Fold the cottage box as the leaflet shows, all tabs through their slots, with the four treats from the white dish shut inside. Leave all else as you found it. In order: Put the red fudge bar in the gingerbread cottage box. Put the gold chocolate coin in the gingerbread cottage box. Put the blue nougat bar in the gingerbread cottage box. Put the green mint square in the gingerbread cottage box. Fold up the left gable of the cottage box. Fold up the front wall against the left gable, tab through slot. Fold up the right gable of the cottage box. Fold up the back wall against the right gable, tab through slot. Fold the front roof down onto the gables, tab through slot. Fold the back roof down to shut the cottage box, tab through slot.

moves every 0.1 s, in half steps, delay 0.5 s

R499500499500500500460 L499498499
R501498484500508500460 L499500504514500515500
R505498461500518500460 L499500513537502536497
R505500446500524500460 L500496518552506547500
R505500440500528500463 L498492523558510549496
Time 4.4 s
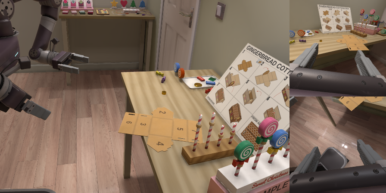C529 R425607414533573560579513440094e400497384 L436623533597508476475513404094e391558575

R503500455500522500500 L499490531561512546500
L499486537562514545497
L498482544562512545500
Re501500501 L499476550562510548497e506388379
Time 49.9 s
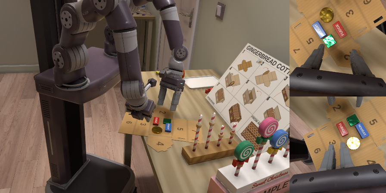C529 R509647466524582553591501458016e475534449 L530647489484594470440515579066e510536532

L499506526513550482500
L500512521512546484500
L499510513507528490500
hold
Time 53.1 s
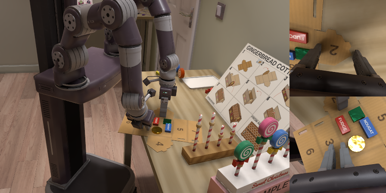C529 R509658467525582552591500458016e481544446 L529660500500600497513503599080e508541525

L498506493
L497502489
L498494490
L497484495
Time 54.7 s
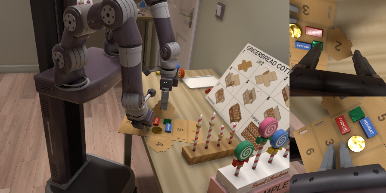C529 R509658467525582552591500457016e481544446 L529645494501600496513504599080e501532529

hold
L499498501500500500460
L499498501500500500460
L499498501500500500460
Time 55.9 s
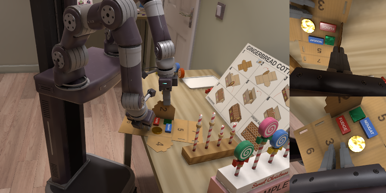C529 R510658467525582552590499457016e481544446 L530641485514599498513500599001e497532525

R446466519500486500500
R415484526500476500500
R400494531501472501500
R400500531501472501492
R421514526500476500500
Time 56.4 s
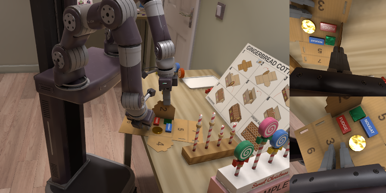C529 R509656467524582552591500458016e480542447 L530641485514599498514500599001e497532525

R446528519500484500500e507524477 Le499500501
R469534510500492503500
R489528503
R499516501
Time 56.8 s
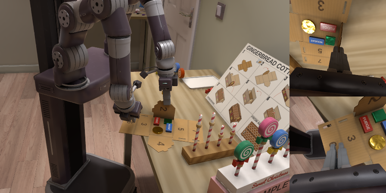C529 R493652471517582555596500472008e473537448 L530641485514599498513500599001e497532525

hold
hold
hold
R510498501
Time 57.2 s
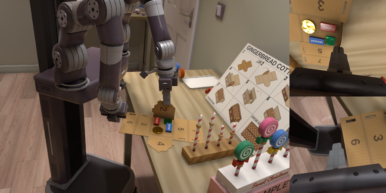C529 R480657475510582557599500483000e473541443 L530641485514599498513500599001e497532525

R518500500500502500500
R517500502
R511498499
R506494500
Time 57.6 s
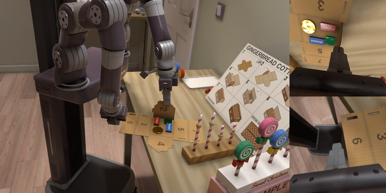C529 R480659475509582557599500484000e474543443 L530641485514599498513500599001e497532525

R503488500
R503480500
R506474500
R508464500
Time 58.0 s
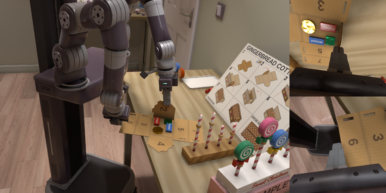C529 R483660475509582557599501483000e476543444 L530641485514599498513500599001e497533525

R513456501
R518452500
R524450497
R531450495
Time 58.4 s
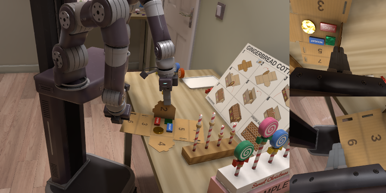C529 R484657475509582557599501483000e475541445 L530641485515599498513500599001e497532525

R538452496500500497500
R545458495498500490500
R555464493496502483500
R562476494494502471500
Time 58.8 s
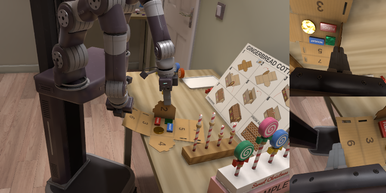C529 R486649474509582557599501483000e471533449 L531641485515599498513500599001e497532525

R565490496495502461500
R554508508495500461500
R542526519494500465500
R530542527494502476500
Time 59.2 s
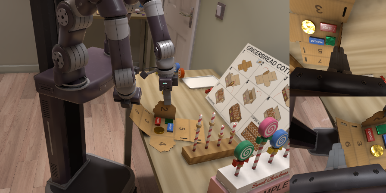C529 R494638473511582557599499484000e468527455 L531641485515599498512500599001e497532525

R521544527499502486500
R514530520
R511518512
R509510505499500499500
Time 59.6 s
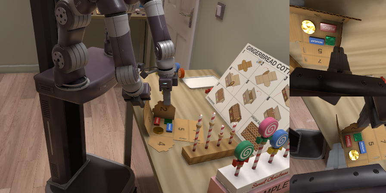C529 R507636473530579554595474484000e467527457 L530641485514599499513500599001e497532525

R510504501
R508502500
hold
hold
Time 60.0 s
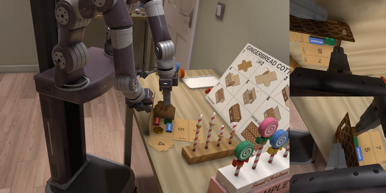C529 R512644478540575552591463484000e473534456 L530641485514599499513499599001e497533525

hold
R474492496
R450482487497496500510
R453484471486484501508
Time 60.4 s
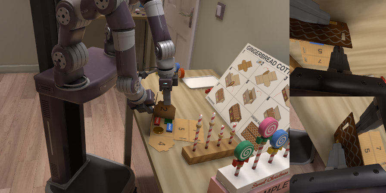C529 R514645478540575552591463484000e474535457 L530641485514599499513500599001e497533525

R468492455476472503504
R481496443469462505500
R488500438463458505508
R491500435461458505500
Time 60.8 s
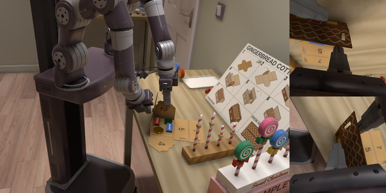C529 R510645477540576552591462484000e473535456 L530641485514599499513500599001e497533525

R489498434462456504507
R491498433463456505500
R492498434463456505509
R498500436465456503500
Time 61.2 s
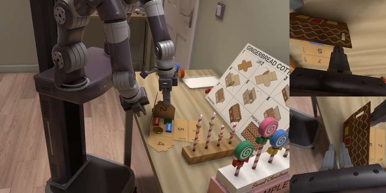C529 R504643466528585545592463512021e468530455 L530641485514599498513500599001e497533525

R505502443467456500512
R519506455474454499500
R532512467483450495514
R547518480493448493500
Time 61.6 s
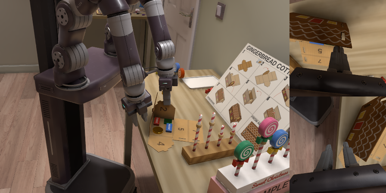C529 R502643452514595527583474549037e468527455 L530641485514599498513500599001e497533525

R559522491500448492514
R565526499504446493500
R562524502505450491500
R538514502504470493500
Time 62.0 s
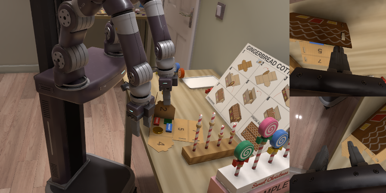C529 R505644441508599510561487578062e470527455 L530641485514599498513500599001e497532525

R514504502501490496500
R500498503
hold
hold
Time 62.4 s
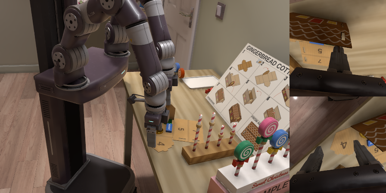C529 R518650439508599514524484596077e479534452 L530641485514599498513500599001e497532525

hold
R499506504 L500498508492500500500
R496516507 L499498513485500502500
R498522509 L499498513485500502500
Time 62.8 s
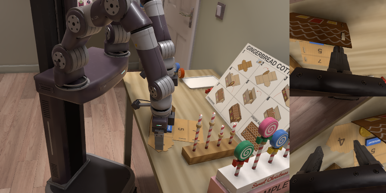C529 R522651439510598516515482597077e482538450 L530641485514599498513500599001e497532525

R499524510 L500496508489500501500
R501516514 L500496506
R502502518 L500498503500500500500
R501484517 L497500497506500500500
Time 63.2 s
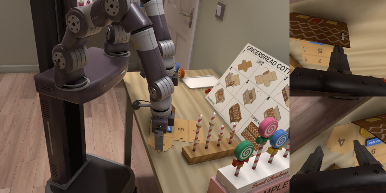C529 R522652439510598516515482597077e482538450 L530641486513599494513504599001e497532526

R501474514 L497500492510500498500
R499468516 L497498489511500499500
R502462518500498500500 L497500489510500498500
R504462522496498502500 L498500493
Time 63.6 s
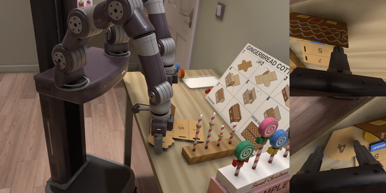C529 R522657442510598516516482597077e485541450 L530641487513598488513510599001e497530530

R503466527490500502500 L498500496500502500500
R503468530487500502500 L500498497497502500500
R503472532486500501500
R501478538484500497500
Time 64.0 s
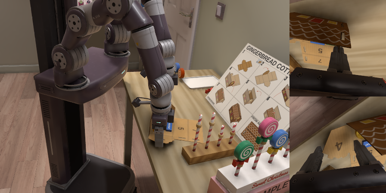C529 R522651444510598515516483597078e483537453 L530641486513599497512501599001e497532527

R499484540485500489500
R497490527491500492500
hold
R499498501501500499500
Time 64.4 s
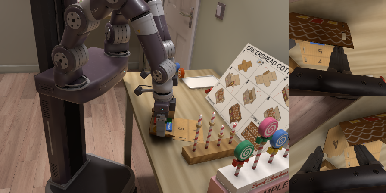C529 R523644449509599507516492598078e480531460 L530641486514599500513499599001e497533525

R499500501501500499460
R499500501500500500460
R500498503500500500460
R500498503500500500460
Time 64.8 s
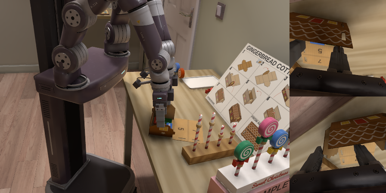C529 R523641455513599497516501599077e477527467 L530641486514599499513499599001e497533525

R499498501500500500464
hold
hold
hold
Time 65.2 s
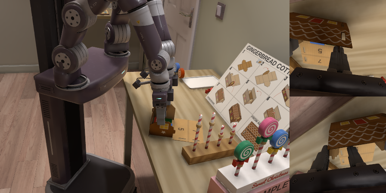C529 R523641455514599498516500599036e477527467 L530641485514599498513500599001e497532525

L497500503500500500515
hold
L499498501
hold
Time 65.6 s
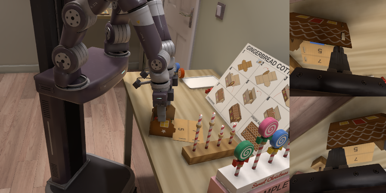C529 R523641455514599498516500599001e477527467 L530641485514599498513500599001e497532525

L517496499
L548490495
L572492492
L579502490500500503497
L580516488500500503493
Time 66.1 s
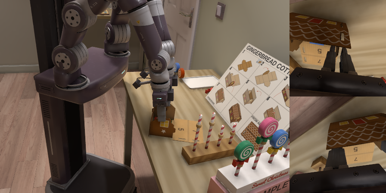C529 R523641455514599498516500599001e477527467 L530641485513599498513500599016e497532525

L583528488
L584534487501500501500
L584536487500500503500
L581538487499500501492
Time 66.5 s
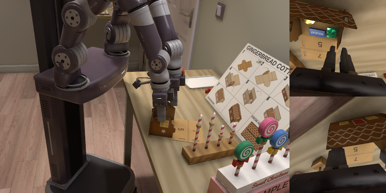C529 R523641455514599498516500599001e477527467 L539640484513599498513500599016e502535525

L572540489500500500500
L551542492500500500500
L524542497
L507536501
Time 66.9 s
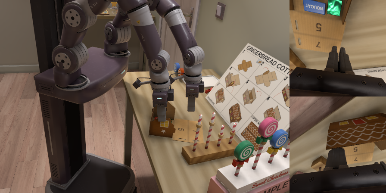C529 R523641455514599498516500599001e476527467 L557645481510599499513500599008e514545521

L499528501
L497516500
hold
hold
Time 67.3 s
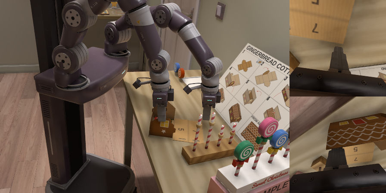C529 R523641455514599498516500599001e476527467 L573654479508600500513499599000e524560518

hold
hold
R497498500500500497500 L492506500
R496496502498500496500 L486502498
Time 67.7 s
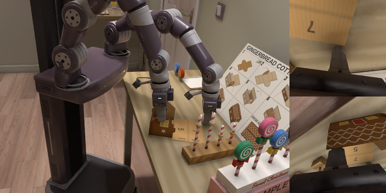C529 R523641456514599498516500599001e476527467 L574659479509600499513500599000e526564517

R496496502498500496500 L481500497
L480500498
R497498500 L486496501
L492490500
R504498501501500499500 L493480502
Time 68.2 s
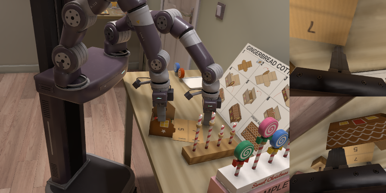C529 R523641456514599498516500599001e476527467 L574659479509600499513500599000e526563517

R504498501501500499500 L490470502
R504498501500500500500 L487462502
L482454502
L478448504
